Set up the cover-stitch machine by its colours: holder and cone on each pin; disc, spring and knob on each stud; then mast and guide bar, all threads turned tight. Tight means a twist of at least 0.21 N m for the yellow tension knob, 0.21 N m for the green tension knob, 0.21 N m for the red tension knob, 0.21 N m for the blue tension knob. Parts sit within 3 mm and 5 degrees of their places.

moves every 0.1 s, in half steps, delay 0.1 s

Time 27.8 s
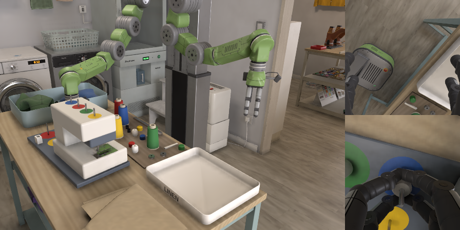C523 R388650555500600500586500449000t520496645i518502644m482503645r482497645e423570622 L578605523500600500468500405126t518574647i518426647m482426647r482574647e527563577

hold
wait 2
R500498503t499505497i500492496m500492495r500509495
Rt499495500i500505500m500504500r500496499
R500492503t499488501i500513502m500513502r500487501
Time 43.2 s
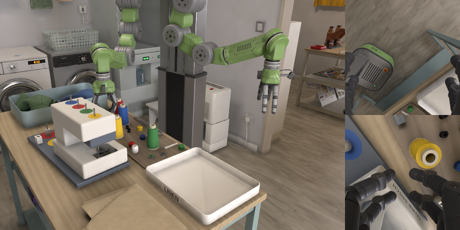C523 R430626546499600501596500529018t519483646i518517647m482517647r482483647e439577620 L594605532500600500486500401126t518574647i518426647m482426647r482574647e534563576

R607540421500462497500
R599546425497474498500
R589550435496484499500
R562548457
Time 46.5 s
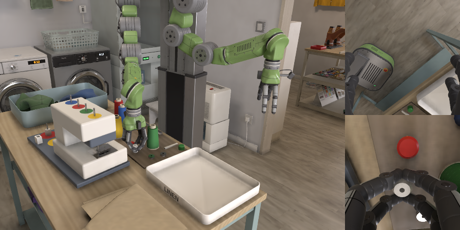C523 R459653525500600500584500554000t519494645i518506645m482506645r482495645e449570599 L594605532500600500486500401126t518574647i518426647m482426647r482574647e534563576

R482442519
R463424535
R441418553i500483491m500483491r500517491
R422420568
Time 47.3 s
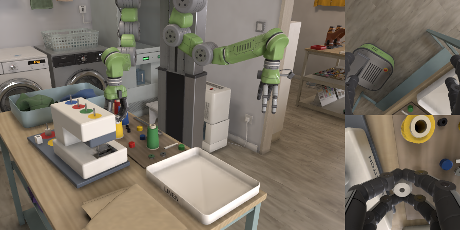C523 R434624546501600499584500553000t519494645i518505645m482505645r482495645e438577623 L594605532500600500486500401126t518574647i518426647m482426647r482574647e534563576

R395450576503504502500
R389450568504506501500
R384450552503508500500
R378452529502510501500
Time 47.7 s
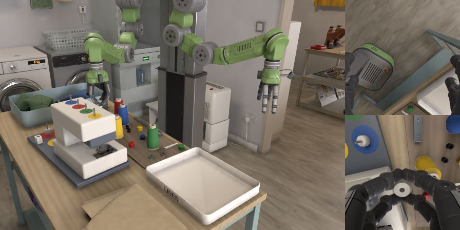C523 R410613560501600499586500551000t519494645i518505645m482505645r482495645e432573631 L594605532500600500486500401126t518574647i518426647m482426647r482574647e534563576

R382458495503512502500
R390468462502512501500
R400488433502510501500e436452422
R413508417502510501500e441454419
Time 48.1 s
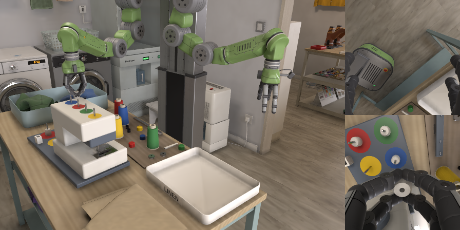C523 R389605558501600500590499544000t519494645i518505645m482505645r482495645e423567623 L594605532500600500486500401126t518574647i518426647m482426647r482574647e534563576

R429542425499512502500
R446576443498510503500
R465598463498508503500
R480606480496506502500
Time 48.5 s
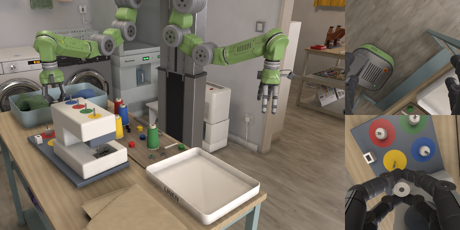C523 R372617541501600502593499537000t519494646i518505645m482503644r482497644e411562606 L593605531500600500486500401126t518574647i518426647m482426647r482574647e534563576

R491586493496504502500
R497558500
R500530500
hold
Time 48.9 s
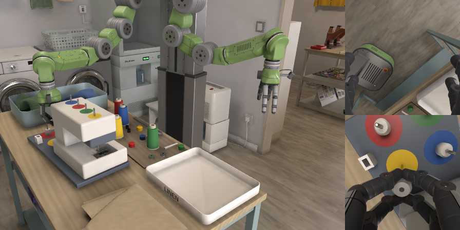C523 R371634539501600501594499534000t519494645i518505645m482503644r482497644e410564605 L594605532500600500486500401126t518574647i518426647m482426647r482574647e534563576

R500498503
hold
R500500503
R500506503
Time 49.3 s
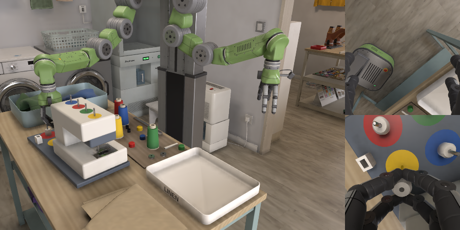C523 R371634539500600500594500534000t519494645i518505645m482503644r482497644e410565605 L594605532500600500486500401126t518574647i518426647m482426647r482574647e534563576

R502512504
R500514503
R500512503
R500506503
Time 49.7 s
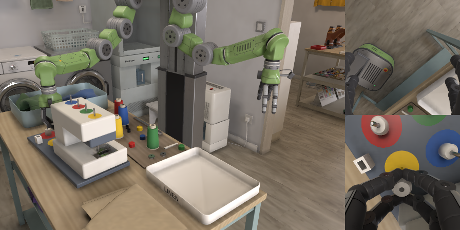C523 R371636539500600500594500534000t519494645i518505645m482503644r482497644e410565605 L594605532500600500486500401126t518574647i518426647m482426647r482574647e534563576

hold
hold
R500516503
R500536503
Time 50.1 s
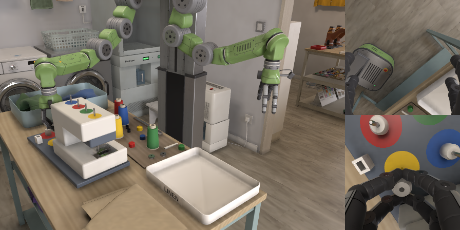C523 R371637539500600500594500534000t519494645i518505645m482503644r482497644e410565605 L594605532500600500486500401126t518574647i518426647m482426647r482574647e534563576

R500548503
R500550503
R500540503m500486493
R500526503
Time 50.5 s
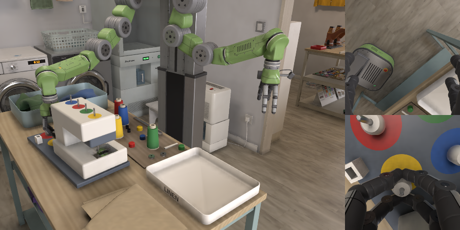C523 R371648539500600501594499534000t519494646i518505645m482503644r482497644e409565603 L594605532500600500486500401126t518574647i518426647m482426647r482574647e534563576

hold
R500500503t499512494
hold
hold
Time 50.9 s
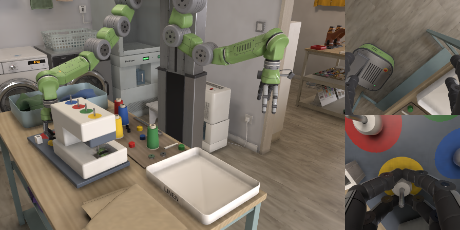C523 R371650539500600500594500534000t519494645i518505645m482503644r482497644e409565602 L594605532500600500486500401126t518574647i518426647m482426647r482574647e534563576

Rt500511495r500514493
Rt500503497i500493495m500495496r500505496
R500496503t499488500i500510500m500513501r500487501
R500492503t499477501i500523501m500526502r500475502
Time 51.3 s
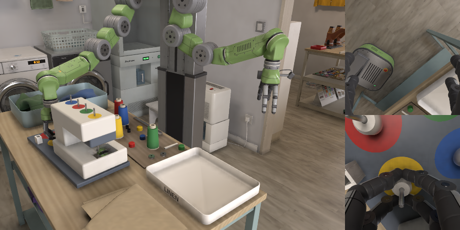C523 R371650539500600500594500534000t519492645i518506644m482504643r482495643e409565602 L594605532500600500486500401126t518574647i518426647m482426647r482574647e534563576

R500474503t499477502i500525502m500528503r500473503
R501452506m500517502
R502428520t500496500i500507500r500493500
R507416533m500501500r500498500
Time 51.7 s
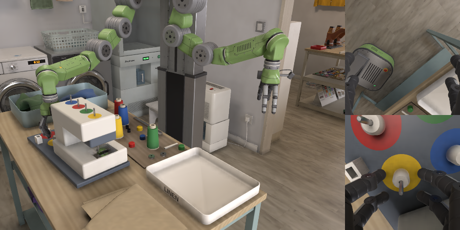C523 R371640541500600500594500534045t518469647i518530646m482530647r482470646e411567606 L594605532500600500486500401126t518574647i518426647m482426647r482574647e534563576

R516428551
R528448562
R560462559
R593470550
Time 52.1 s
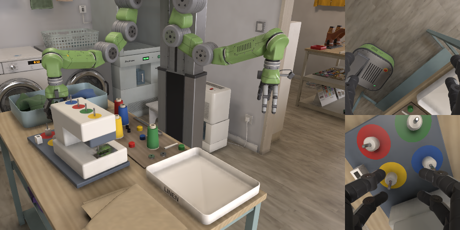C523 R378628552500600499594501534045t518470646i518530646m482530647r482470646e418573618 L594605532500600500486500401126t518574647i518426647m482426647r482574647e534563576

R620476538
R634480526
R639486520
R639490514
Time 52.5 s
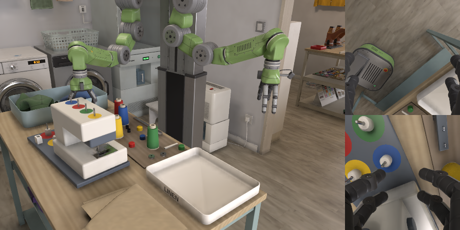C523 R406623558499600499594501534045t518470646i518530646m482530647r482470646e432577630 L594605532500600500486500401126t518574647i518426647m482426647r482574647e534563576

R634496513
R619502514
R588512510
R555518507
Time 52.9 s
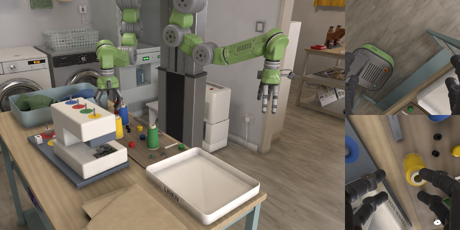C523 R429623560499600500594501534045t518470646i518530646m482530647r482470646e438579634 L594605532500600500486500401126t518574647i518426647m482426647r482574647e534564576

R525514504
R506504502
hold
hold
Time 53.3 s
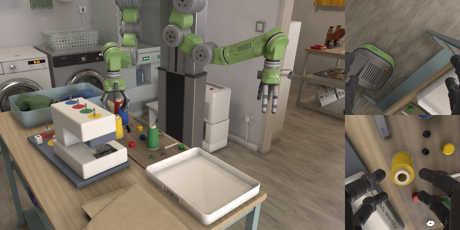C523 R434625561500600500594500534045t518470646i518530646m482530647r482470646e440580636 L594605532500600500486500401126t518574647i518426647m482426647r482574647e534563576

R499520502
R499540502
R499552502
R499554502
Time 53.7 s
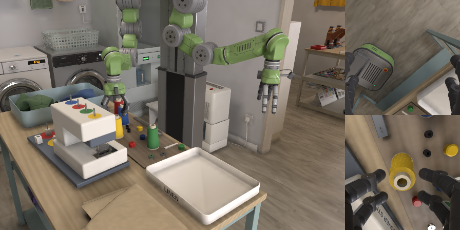C523 R434631561500600500594500534045t518470646i518530646m482530647r482470646e440582636 L594605532500600500486500401126t518574647i518426647m482426647r482574647e534564576

R500544503
R500528503
R500514503
hold
